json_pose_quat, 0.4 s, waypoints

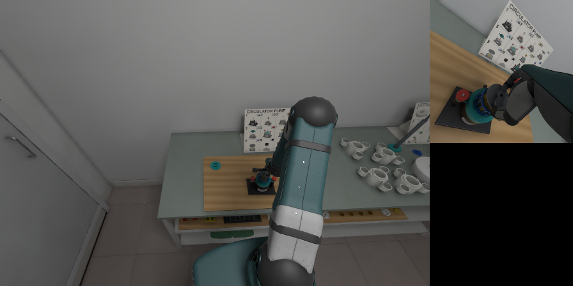R 506 -212 920, 0 0 -100, 89 -46 0, 7, tips 18 31 106, 18 62 108, 6 44 66. Camera 18 158 1739, 67 -12 -73, -18 -98 0
{"arm": {"position": [0.506, -0.212, 0.920], "rotation": [0.000, -0.855, -0.519, -0.001], "gripper": 0.007, "thumb": [0.018, 0.031, 0.106], "index": [0.018, 0.062, 0.108], "middle": [0.006, 0.044, 0.066]}}

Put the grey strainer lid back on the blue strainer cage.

{"arm": {"position": [0.506, -0.212, 0.903], "gripper": 0.003, "thumb": [0.018, 0.033, 0.105], "index": [0.018, 0.059, 0.106]}}
